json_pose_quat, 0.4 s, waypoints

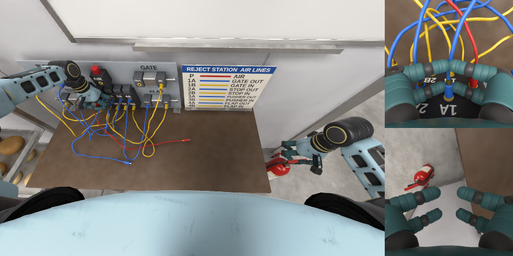R 285 -386 132, 0 0 -100, 29 96 0, 20, tips 19 -18 109, 19 18 109, -19 18 109, -19 -18 109. L 518 441 110, 0 -7 -100, 3 100 -7, 0, tips 19 6 107, 19 -6 107, -19 -12 107, -19 11 107. Base. Head 1 62. Camera 112 1 677, 47 1 -88, 2 -100 0
{"right": {"position": [0.285, -0.386, 0.132], "rotation": [0.001, 0.147, 0.989, 0.001], "gripper": 0.020, "thumb": [0.019, -0.018, 0.109], "index": [0.019, 0.018, 0.109], "middle": [-0.019, 0.018, 0.109], "ring": [-0.019, -0.018, 0.109]}, "left": {"position": [0.518, 0.441, 0.110], "rotation": [0.002, 0.014, 0.999, -0.036], "gripper": 0.000, "thumb": [0.019, 0.006, 0.107], "index": [0.019, -0.006, 0.107], "middle": [-0.019, -0.012, 0.107], "ring": [-0.019, 0.011, 0.107]}, "base": [0.000, 0.000, 0.000], "head": [0.022, 1.079]}

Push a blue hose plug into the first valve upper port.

{"right": {"position": [0.287, -0.386, 0.131], "rotation": [0.000, 0.147, 0.989, 0.001]}, "left": {"position": [0.528, 0.440, 0.110], "rotation": [-0.002, 0.009, 0.999, -0.037], "thumb": [0.019, -0.004, 0.098], "index": [0.019, 0.009, 0.093], "middle": [-0.019, 0.005, 0.094], "ring": [-0.019, -0.005, 0.093]}}
